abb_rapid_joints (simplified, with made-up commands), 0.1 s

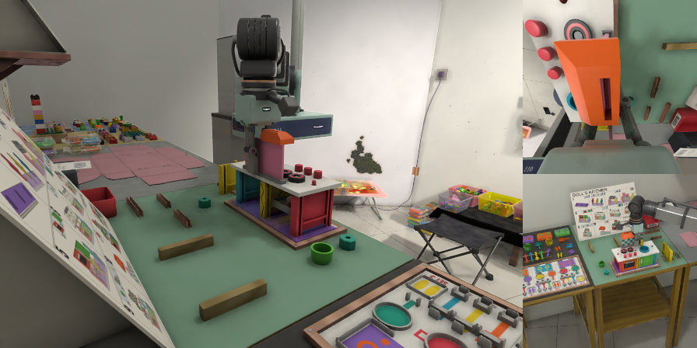R joints 40 96 111 110 0 -96 -41, 570 -435 112, 0 0 -100, 1 -100 0, 10. Torso joints 564. Camera 1064 -766 269, -79 54 -28, 56 83 1
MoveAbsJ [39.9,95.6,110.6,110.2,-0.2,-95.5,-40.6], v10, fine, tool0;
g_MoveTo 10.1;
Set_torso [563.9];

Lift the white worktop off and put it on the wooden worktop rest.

MoveAbsJ [39.9,97.2,112.2,111.8,-0.1,-97.1,-40.6], v100, fine, tool0;
g_MoveTo 0.4;
